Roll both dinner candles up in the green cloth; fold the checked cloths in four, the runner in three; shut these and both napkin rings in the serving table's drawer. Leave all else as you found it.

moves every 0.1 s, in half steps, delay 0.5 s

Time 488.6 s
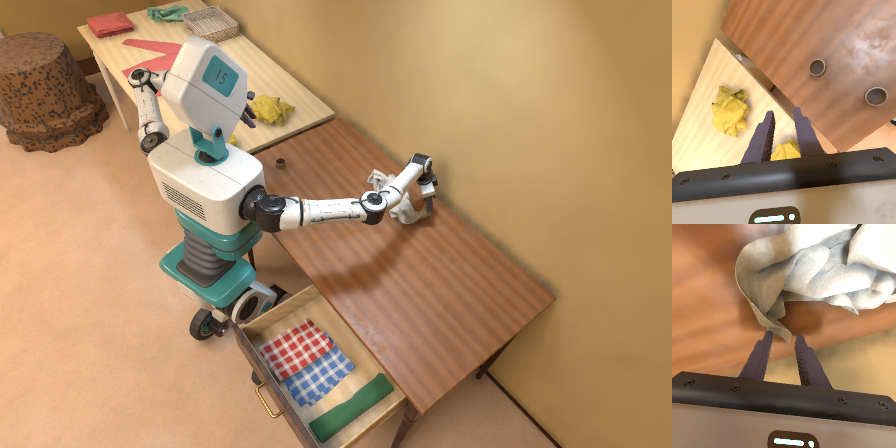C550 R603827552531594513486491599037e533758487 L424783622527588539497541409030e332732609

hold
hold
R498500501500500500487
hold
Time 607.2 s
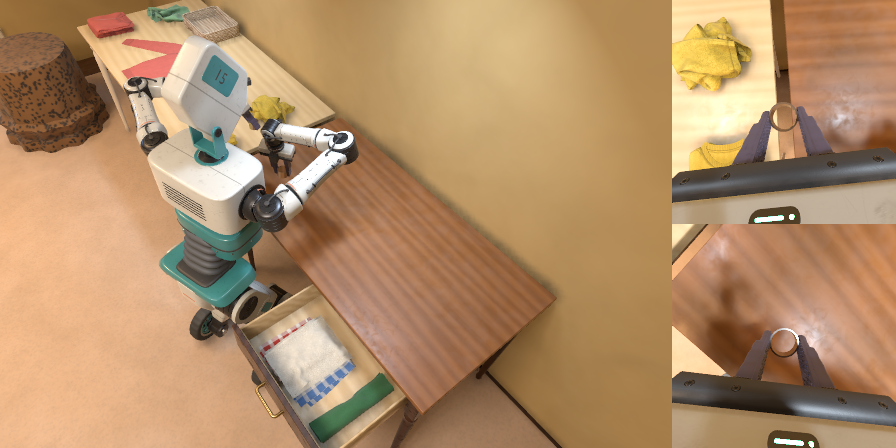C550 R457811579508597523595499468042e511730523 L422800639532591527565500424043e326740608

R596498494505534497500 L525506476e517494507
R599498495505536497500 L525506473500502500500e522488507
R594498496505534497500 L523506477500502500500e522494507
R559498498503520498500 L514504485
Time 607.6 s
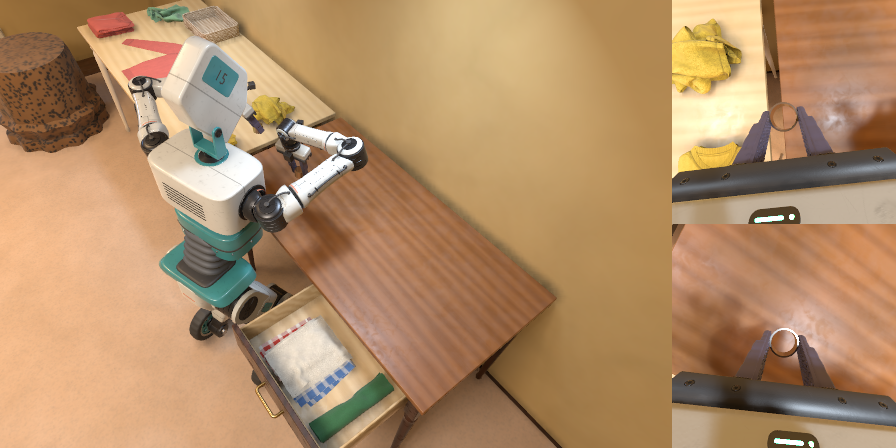C550 R478810578515597520582499443042e520729513 L427801634533591527564500423043e330740610

R522500500
R502500499499500498500
hold
hold
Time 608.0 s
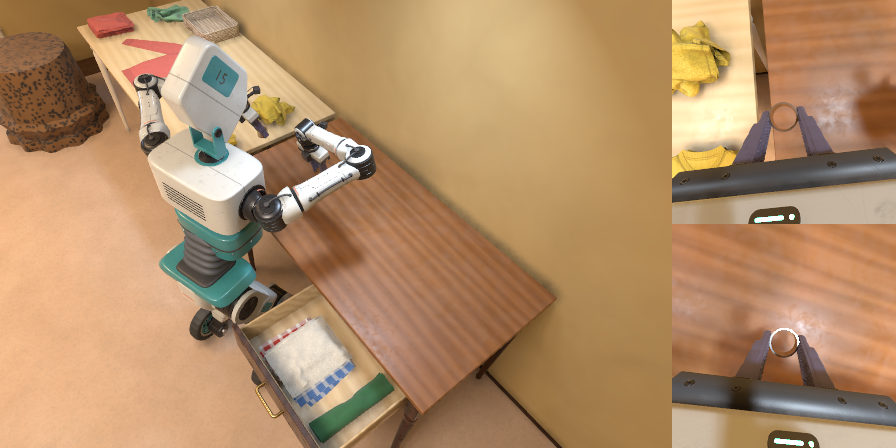C550 R496810577522596519567499426042e524729506 L432802629533591527563500422043e334739611

B500500497
R498500501 B500500491
B500500484
B500500477
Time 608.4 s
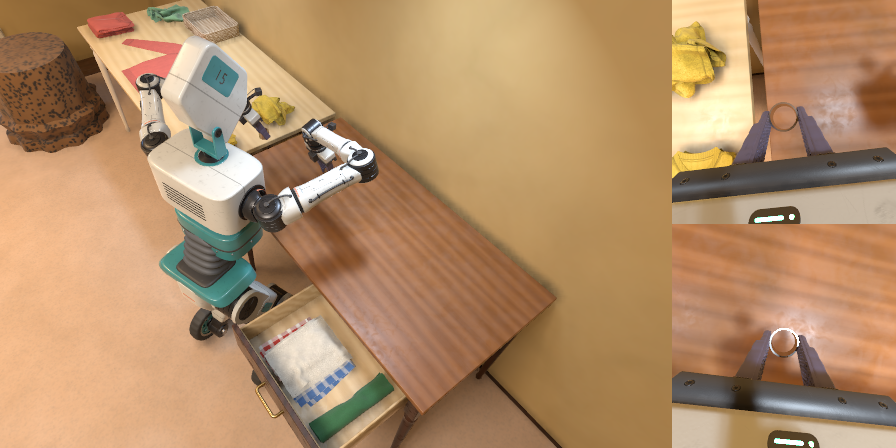C550 R501810577523596518562499422042e526730503 L433803628533591526563500422043e335739612

R502500499 L503500500 B500500470
B500500464
L502500499 B500500459
B500500453
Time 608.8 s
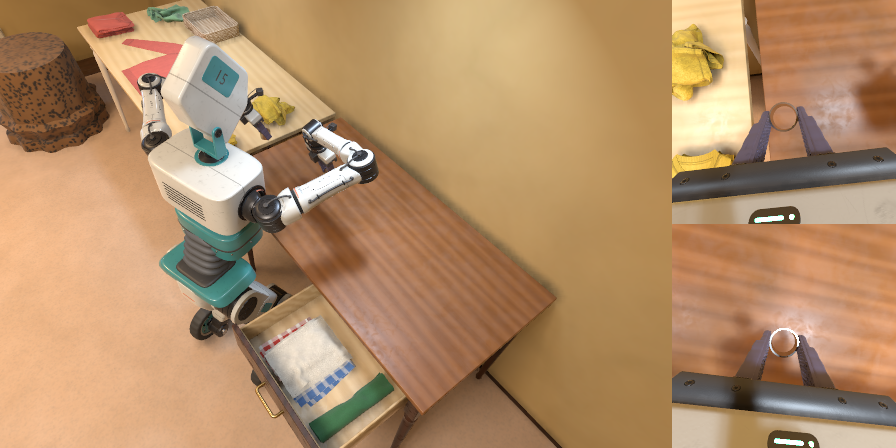C550 R503810575524596517561499420042e526729500 L436803627534591526561500420043e338739613

R500500497500502500500 B500500447
B500500442
B500500438
B500500433
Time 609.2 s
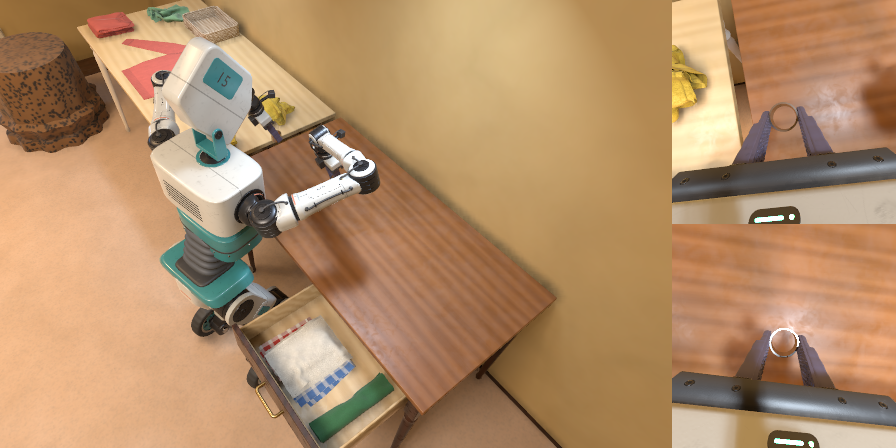C550 R510810565525596515553499415042e526730491 L448803623536591522553500415043e348739618

L501498498 B500500429
B500500426
B500500423
L500500500 B500500420
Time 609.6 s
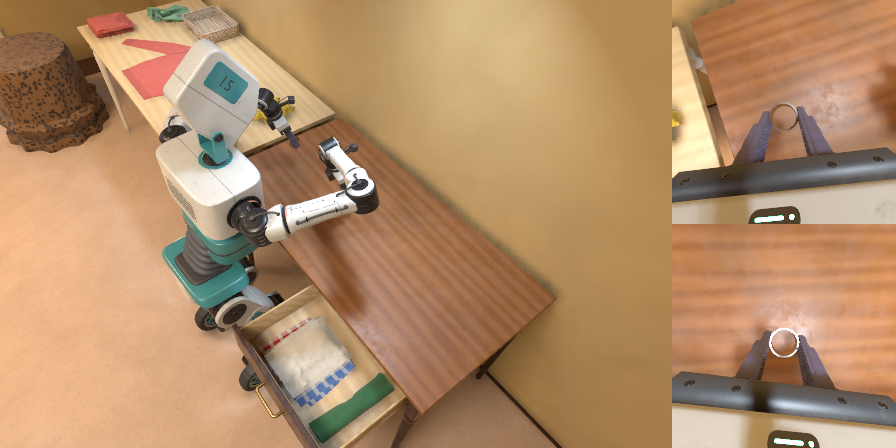C550 R521810546528596511538499407042e524730471 L469803614539591516539500408043e368739625

B500500418
B500500417
L500500500501502498500 B500500416
B500500416
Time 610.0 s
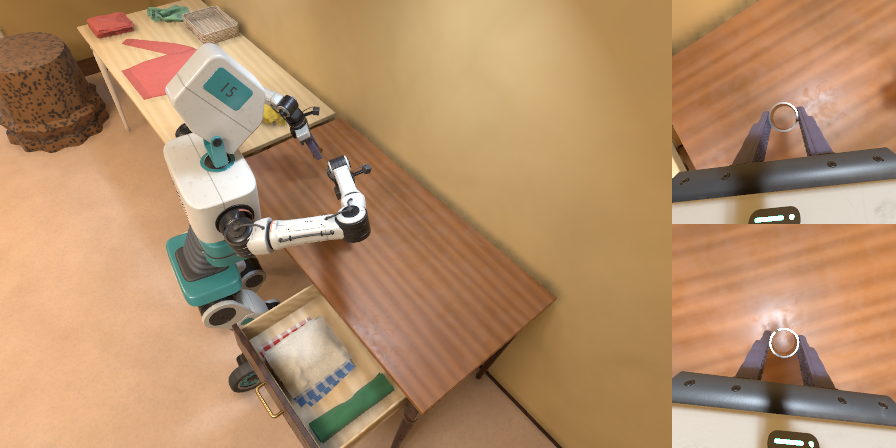C550 R529810519529596504517499401042e517730446 L494803596542591507518500402043e397739629

B500500416
B500500417
B500500418
B500500419
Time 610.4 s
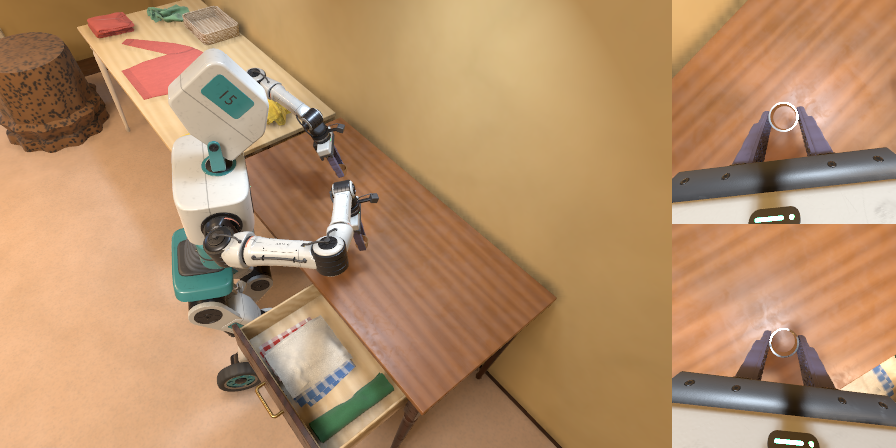C550 R531810486529596497492500400042e501730419 L516803570542591497492500400043e430739626

B500500421
B500500424
B500500428
B500500432
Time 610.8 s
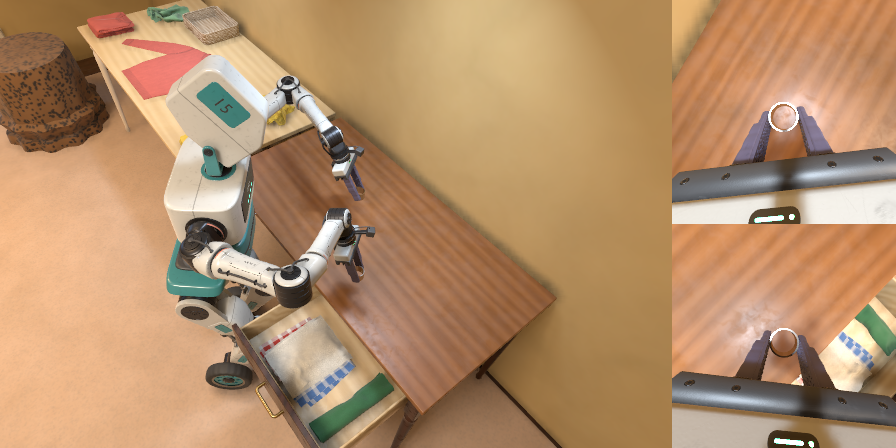C550 R525810454528596490467500406042e479730396 L532803538540590486467500406043e463739614

B500500436
B500500440
L501500502 B500500444
B500500450
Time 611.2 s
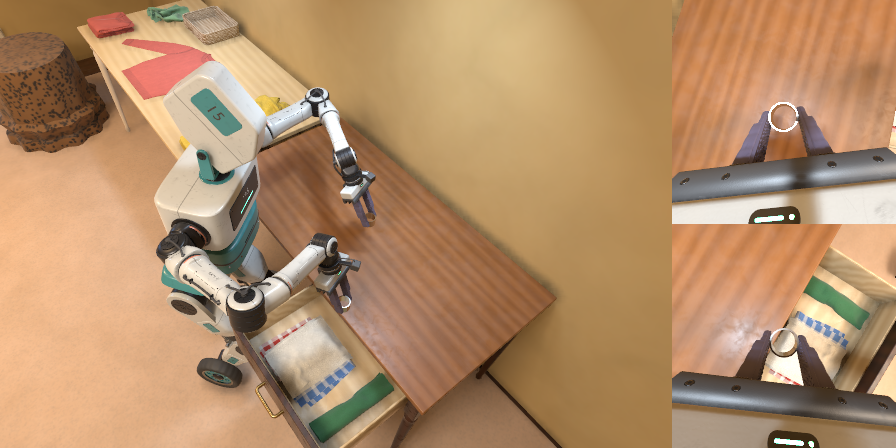C550 R512810426525596484445500416042e453730380 L539803506536590477445500416043e490739596

B500500456
B500500462
R501500502 B500500468
L499498503 B500500474
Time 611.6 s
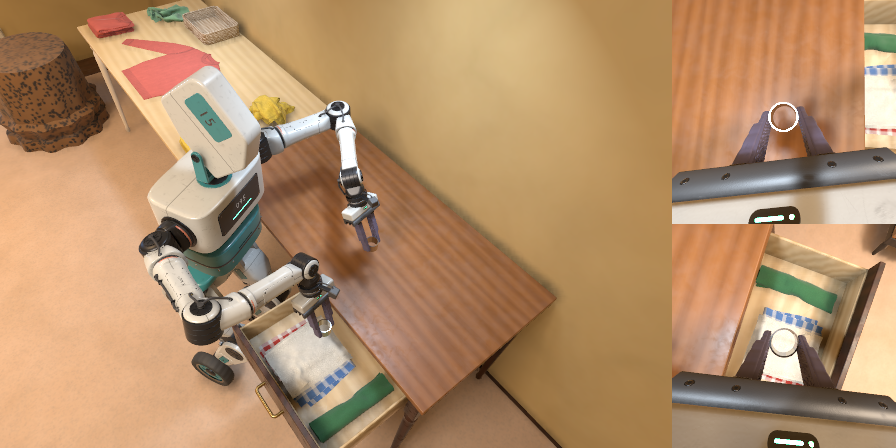C550 R497810406521596479430500428042e430730372 L538803480531590470430500428043e508739577

B500500480
B500500487
R503500500 L500500500500498500500 B500500494
hold
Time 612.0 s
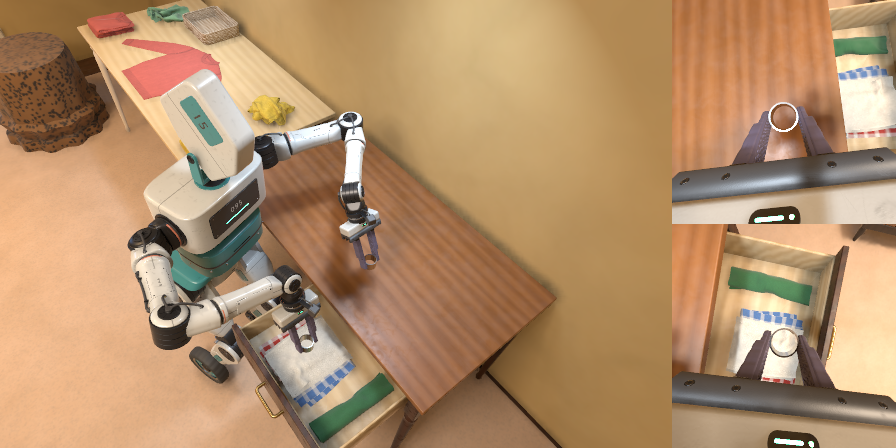C550 R484810393518596476421500439042e410730369 L535803461526590466421500439043e520739559

hold
hold
hold
R524528489
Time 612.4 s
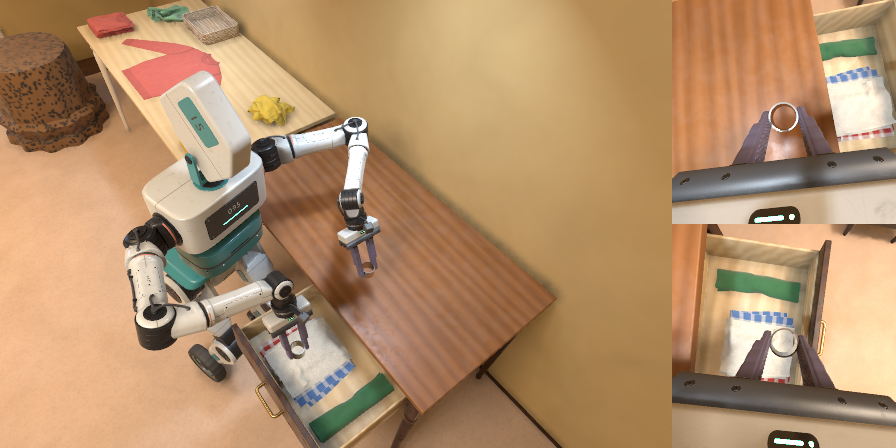C550 R480810390517596476418499442042e405730369 L534803456525590465419500442043e523739554

R546556477
R553570474500498500500
R550566477
R546564477
R544564479502498499500
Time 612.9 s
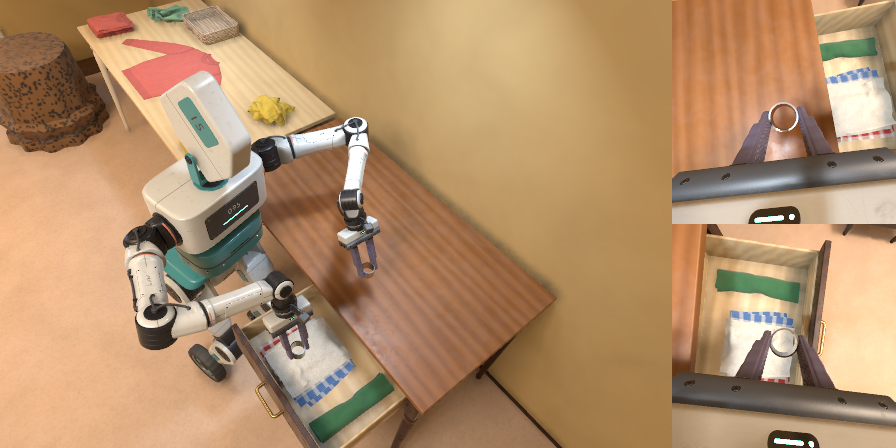C550 R480810390517596476418499442042e405730369 L534803456525590465419500441043e523739554

R539562482
R533562484
R527560486499498498500
R521560489
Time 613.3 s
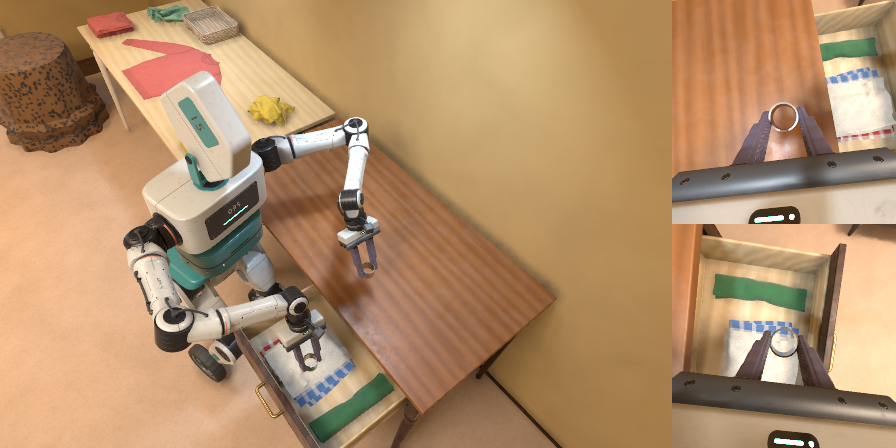C550 R490823385516596476419499442042e413738372 L534803456525590465419500441043e523739554

R515562491
R511564491e518534517
R511566491
R511566494
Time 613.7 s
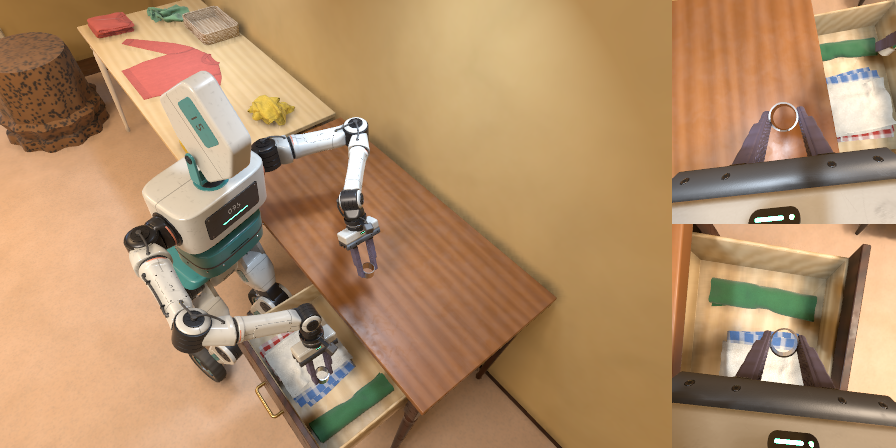C550 R499837381516596477419499441042e420747375 L534803456525590465419500441043e523739554

R509562495
R508556497
R505548496
R503540498
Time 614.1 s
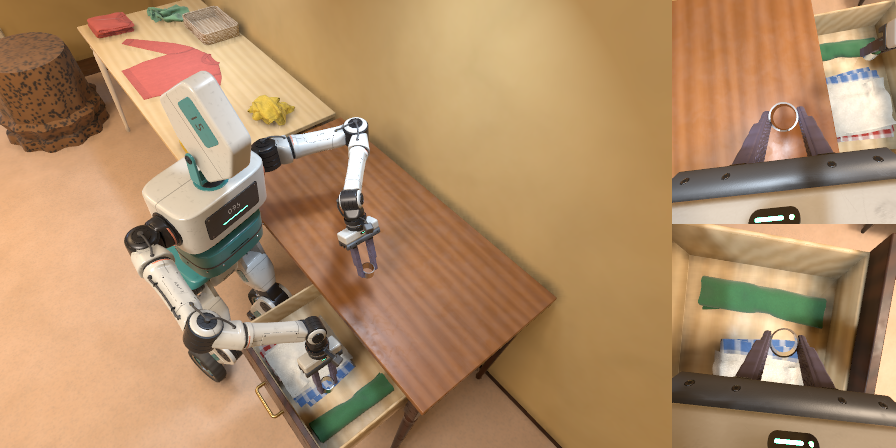C550 R502851379517596477420499440042e424756379 L534803456525590465419500441043e523739554

R502530499
R500524500
R500518500
R500516500
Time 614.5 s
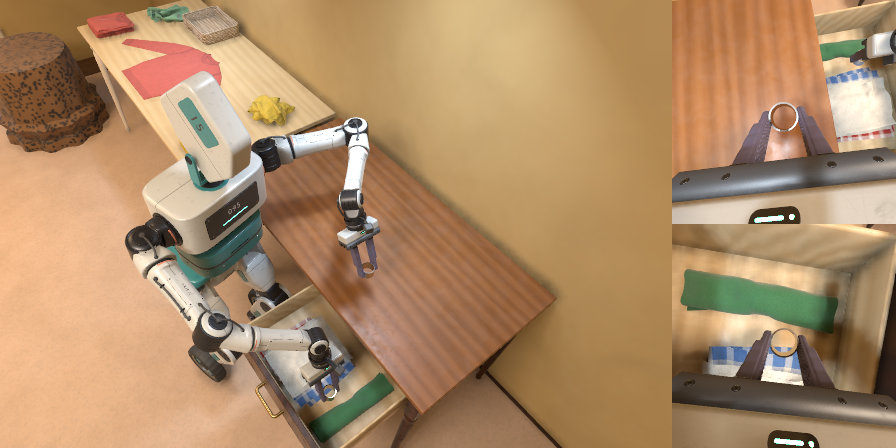C550 R504865378517596477420499440042e428765384 L534803456525590465419500441043e523739554

R500512500
R500508500
hold
hold
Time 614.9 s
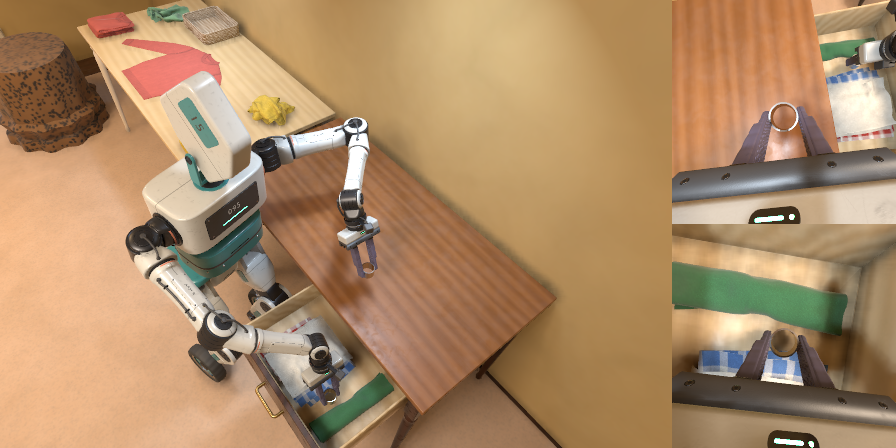C550 R505872377517596477420500440042e429770387 L534803456525590465419500441043e523739554

hold
R500500500
R500502500500500500511
hold
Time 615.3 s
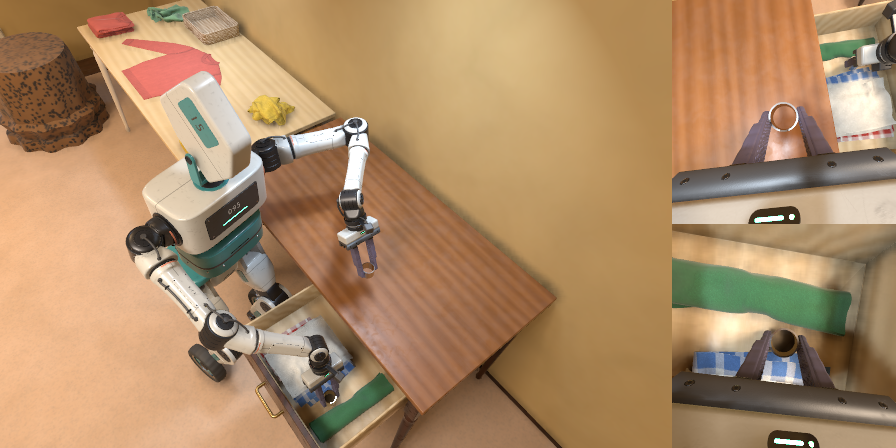C550 R505875377517596477420500440042e429772388 L534803456525590465419500441043e523739554

hold
hold
hold
hold
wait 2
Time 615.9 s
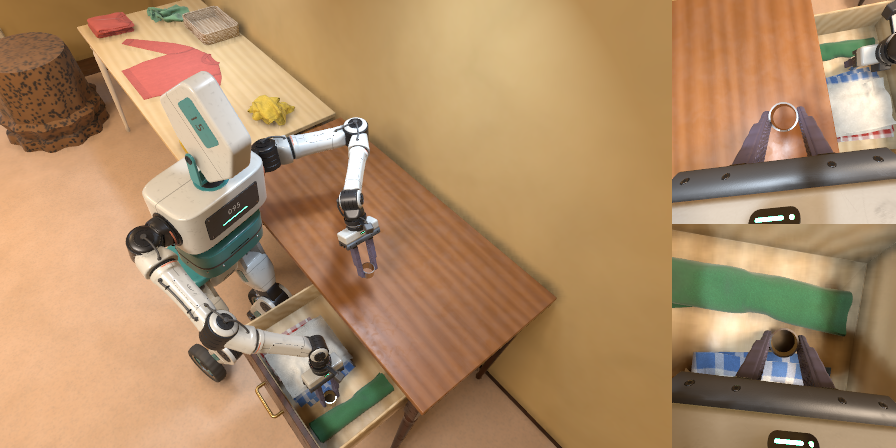C550 R505875377517596477420500440042e429772388 L534803456525590465419500441043e523739554

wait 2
R496480505
R493460508
R493450510
R490450513
R490448513
R489444511
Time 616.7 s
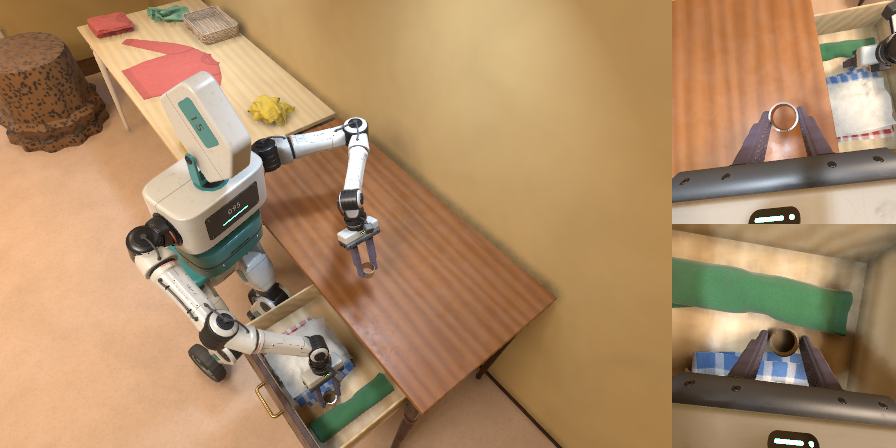C550 R505875377517596477420500440053e429772388 L534803456525590465419500441043e523739554

R484438512503494500500e480452475 L499502496
R479432511503488500500 L497504490
R469424506503484500500 L494506482
R464420502504480502500 L492510476
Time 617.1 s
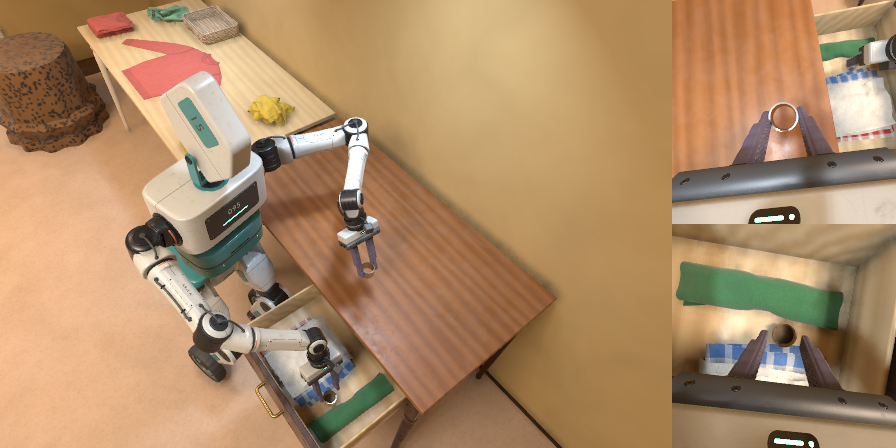C550 R503865380517596476420500440053e427765383 L534803456525590465419500441043e523739554

R459422499506478501500 L491512469
R455430497506478501500 L490514465
R457448493504478499500 L488516464
R458466492503478500497 L488516464
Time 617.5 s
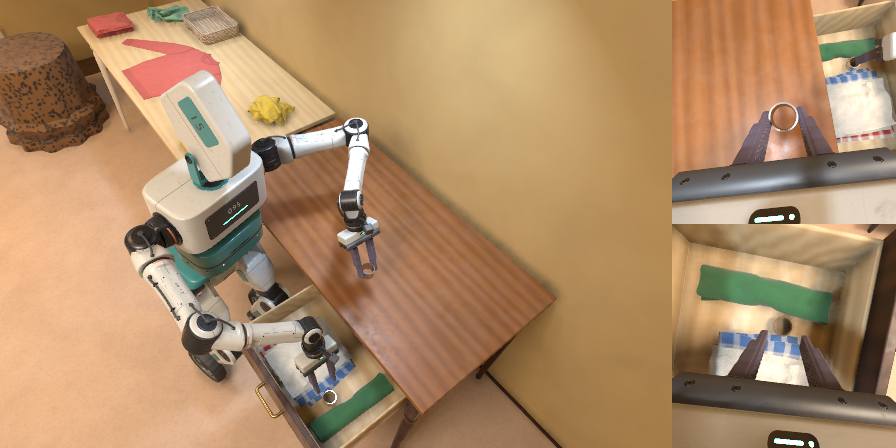C550 R500852382519596478423501437053e422755377 L533803455525590465419500441043e523739553

R457484490503476500500 L485516461
R456496486504472499500 L483516458
R454500483504470499500 L479516453
R451502479502468499497e436498486 L475516448
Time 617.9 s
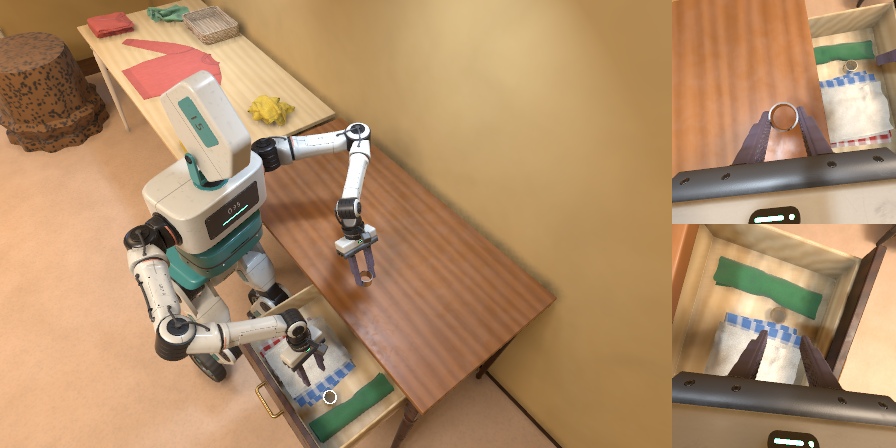C550 R491835382522596484433503425053e409745369 L532806448525590466419500441043e525740546

R449500479503468498500e430498488 L470518445e497502437
R445500477502468496497 L468520442e493502432
R445500474502466496500 L468520439e490508432
R445504474502466496497 L468524439500498500500e486512430
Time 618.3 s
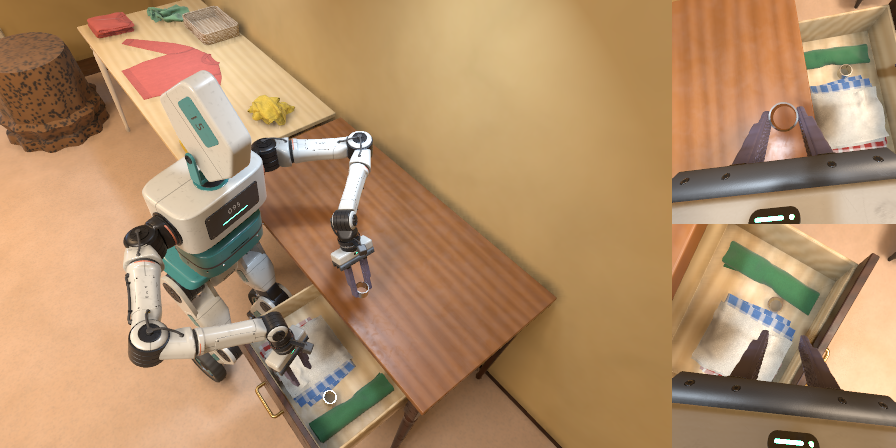C550 R481830380525596491449505414050e396742364 L528809440525590466419500441043e526741536

R446502473501466494500 L470524438
R446500473501466494497 L470524438
R450500475501468494500 L473526442
R455500477500468493497 L477528444
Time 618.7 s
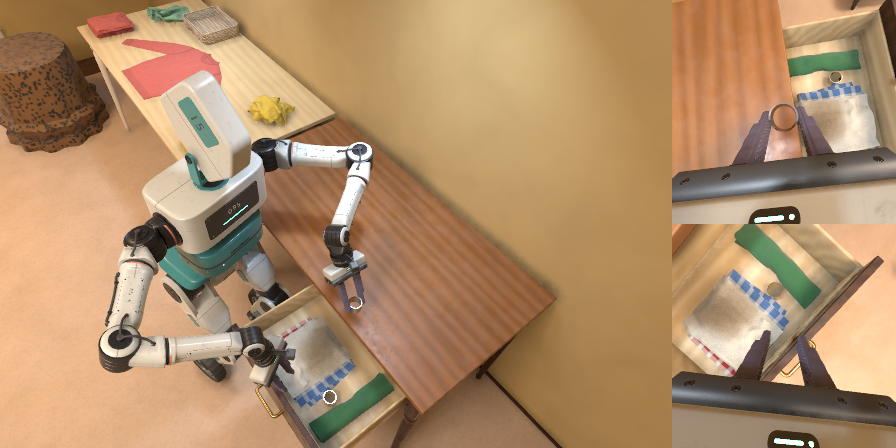C550 R470830375529596499471508405044e381743361 L522813428525590466419500441043e525742523

R461500479500468493500 L481532449
R467500480501468492497 L487532454
R473502485500470490500 L496534462
R480502487498472491497 L503538468
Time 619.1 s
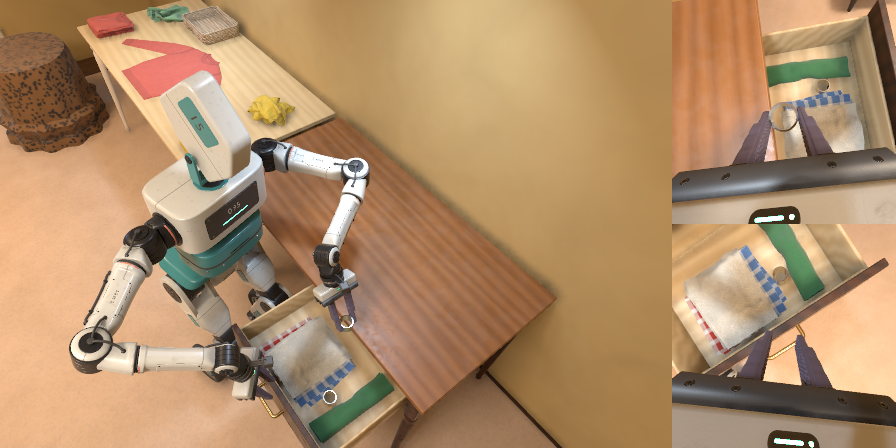C550 R458830370532594508496509400038e365745361 L515819414525591466420501441043e521745507

R485504491500476493500 L506546472
R490512493501480494497 L513556475
R491524495500482493500 L516570475
R494532495500482493497 L516580475
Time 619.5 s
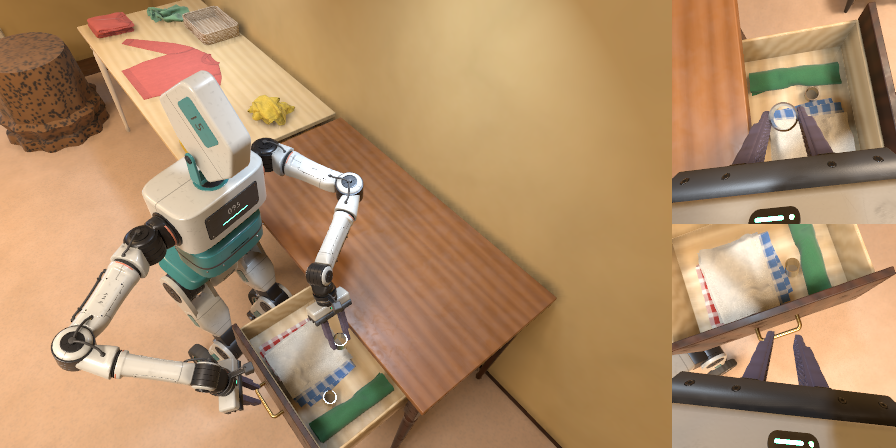C550 R450831365535592516521509403032e354747363 L511826403525591466420500441043e516750496

R494540495500482493500 L517588477
R495544496500484493497 L517590477
R495546496498486494500 L514586479
R495546496498486494497 L512578483
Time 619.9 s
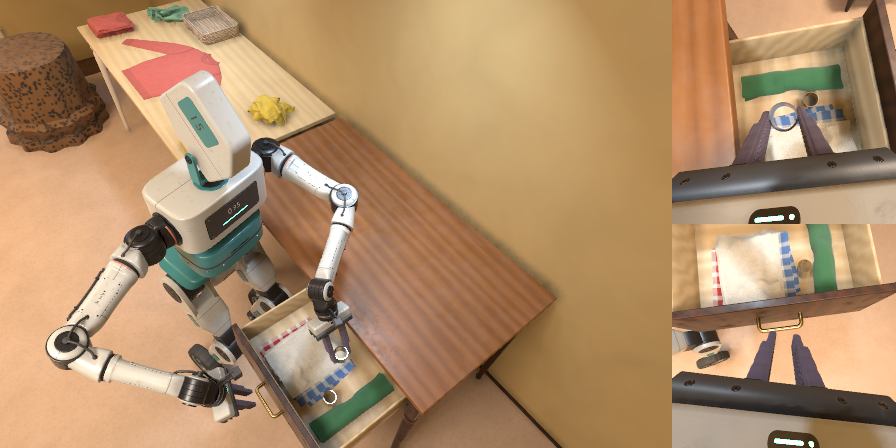C550 R446832363537590523538507408026e351749364 L513836397525591466420500441043e512756490

R496544498501486494500 L510564487
R499542498501488494497 L507550492
R501542502e524512495 L504536495
R504542505500498500497 L502526499
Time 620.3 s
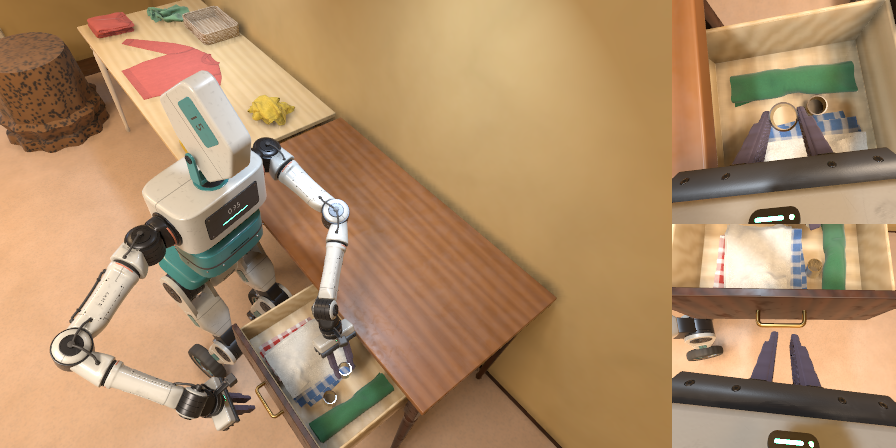C550 R445840362539588527551505414020e352752364 L517855391525591466420500441043e505768484

R508540504 L500520500500498500500
R508540507500500500497 L500516500
R506532505 L499512498
R505522504497502500497 L500508500
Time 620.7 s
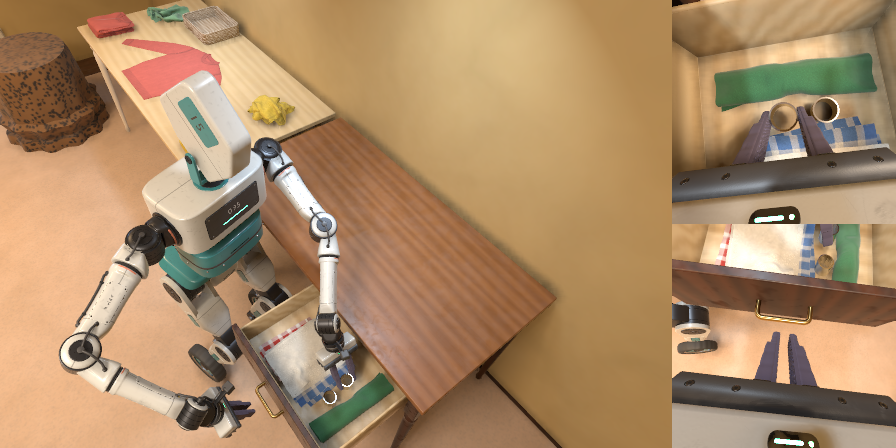C550 R444850361540586531559502419014e355756364 L519869388525591466419500441043e495777480

hold
R500502500500500500500
R500500500
hold
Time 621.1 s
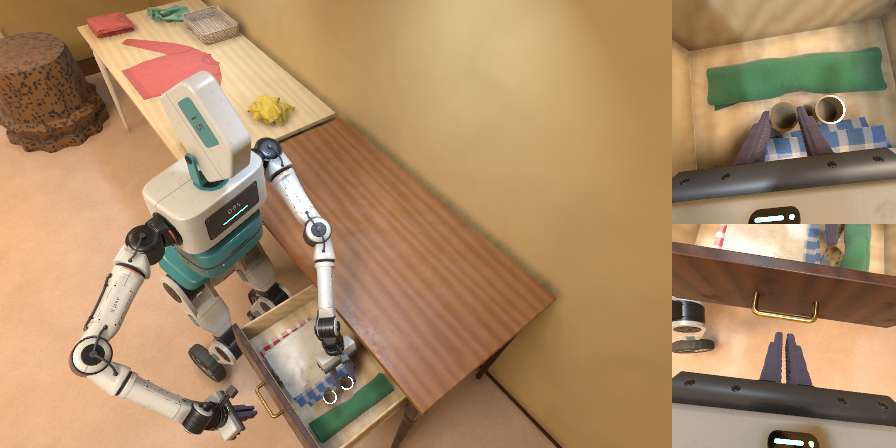C550 R445859362539586532560502420006e360759363 L519874388525591466420500440043e491780478

hold
hold
L502500499500500500490
L502502499500500500510
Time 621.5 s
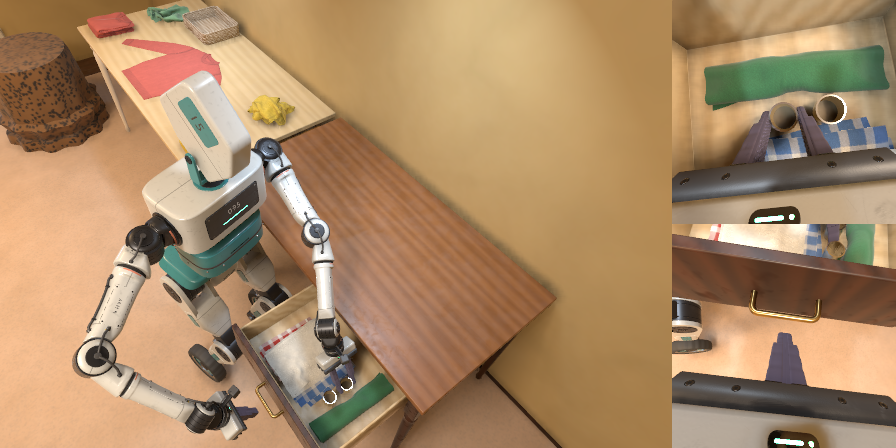C550 R446862363540586531560501420000e361760363 L519875388526591466420500440043e490781477

hold
hold
hold
hold
L501500502
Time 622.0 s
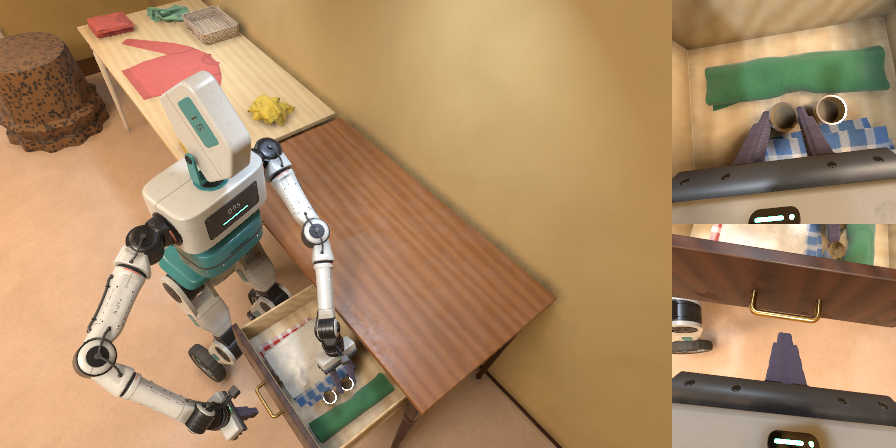C550 R446862363540586531560502420000e362760363 L519875388526591466420500440043e490781477

L500498503
L498490504
L495478506
L488462514
L485448519
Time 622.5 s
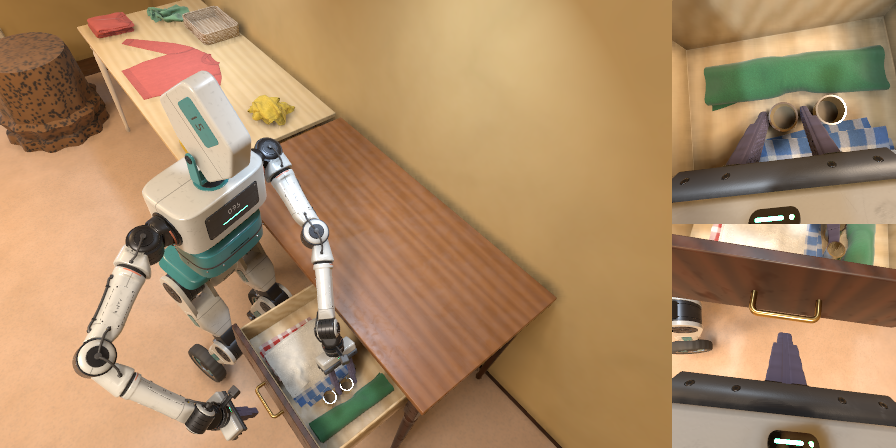C550 R446862363540586531560502420000e362760363 L519875388526591466420500440053e490781477

L484442525e553452530
L484438525
L484434528
L482428529
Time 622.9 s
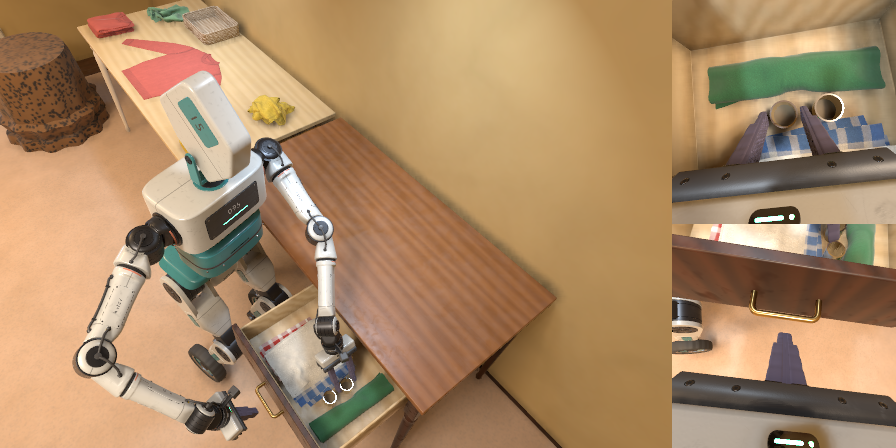C550 R446862363540586531560502420000e362760363 L517871390526590466420500440053e496778481

L481420535
L480414540
L484414545
L485416547e530442542
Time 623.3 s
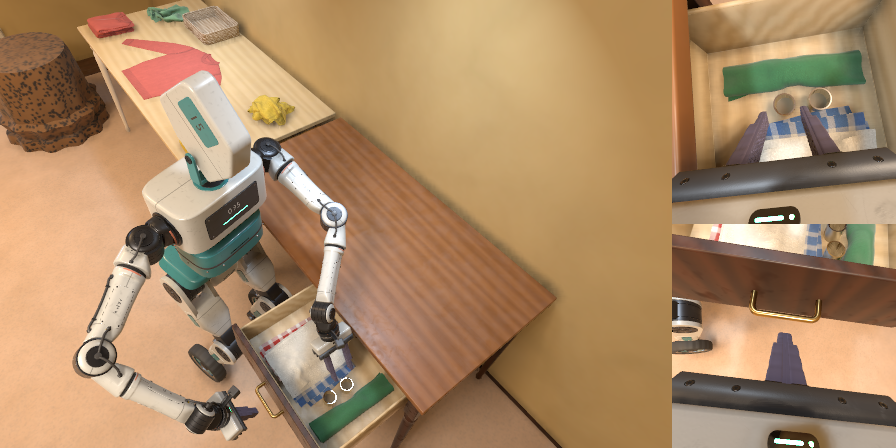C550 R446862363540586531560502420000e362760363 L514857395526590466420500440053e507768487

L484422548
L485432549
L488442550503504500500
L491448550504510499504
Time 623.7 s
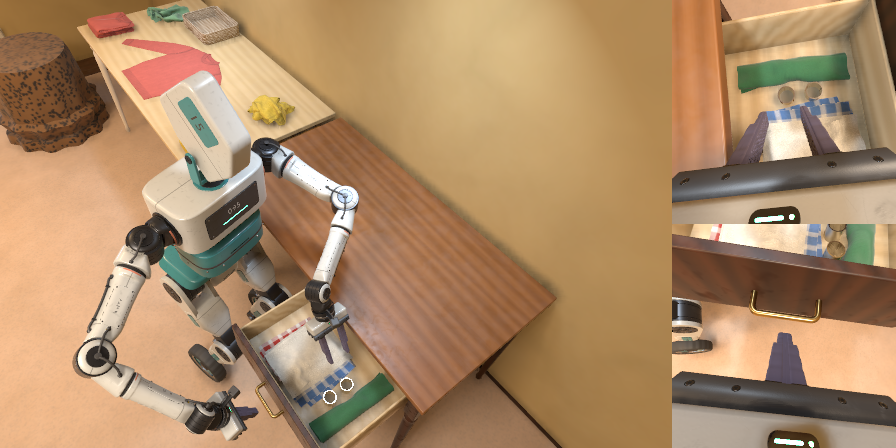C550 R446862363540586531560502420000e362760363 L510841403526590466420500440053e513759493

L494452555507512500500
L498454557507512500506
L502454559506512498500
L505456562506512498500
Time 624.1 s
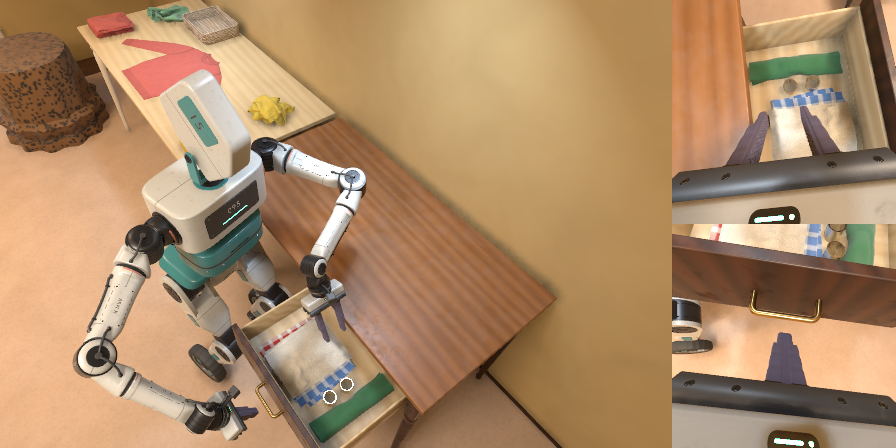C550 R446862363540586531560502420000e362760363 L507825413526590466420500440053e519749502

L507458565507514500500
L510460568507516500503e505472572
L515462572506516498500
L517464575506516498500
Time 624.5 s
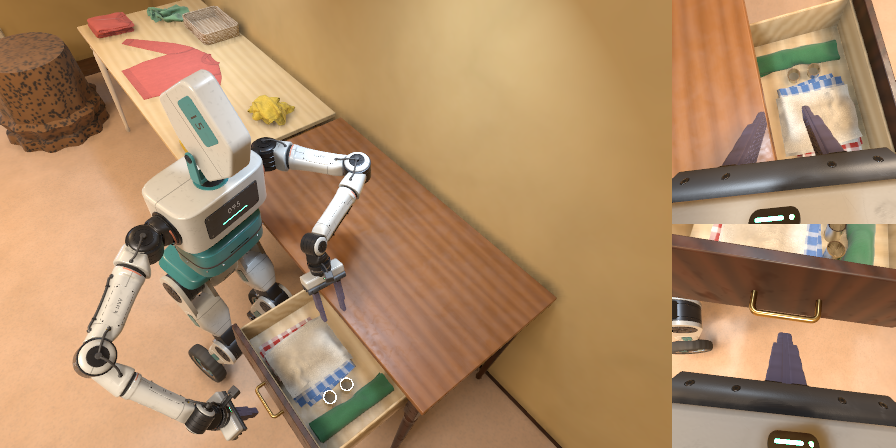C550 R446862363540586531560502420000e362760363 L506814425524591467415503448059e523742513

L521466577507516500500
L523468579509516498504
L525472582508518497500
L527476585506518498500
